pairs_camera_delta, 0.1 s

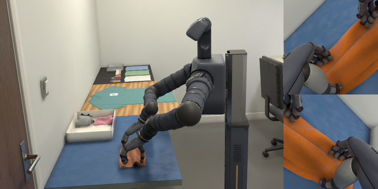R -41 275 1798, 5 97 23, -99 9 -15, 58, tips 15 11 124, 21 83 126, 4 83 125, -12 84 122, -28 86 110. L -37 314 1648, 5 94 33, 98 1 -18, 58, tips 15 -10 124, 21 -84 126, 4 -83 126, -12 -84 122, -28 -86 109. Base. Camera 748, -6 -96 -26

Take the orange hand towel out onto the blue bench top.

R: position x=-1 y=-2 z=+0 rotation rx=+0.0 ry=+0.0 rz=-0.1 grip=+1 thumb thumb_x=+0 thumb_y=+0 thumb_z=+1 index index_x=+0 index_y=+0 index_z=+0 middle middle_x=+0 middle_y=+0 middle_z=+0 ring ring_x=+0 ring_y=+0 ring_z=+0 | L: position x=+0 y=-2 z=-1 rotation rx=+0.0 ry=+0.0 rz=+0.1 grip=+1 thumb thumb_x=+0 thumb_y=+0 thumb_z=+0 index index_x=+0 index_y=+1 index_z=+0 middle middle_x=+0 middle_y=+0 middle_z=+0 ring ring_x=+0 ring_y=+0 ring_z=+0 little little_x=+0 little_y=+0 little_z=+0
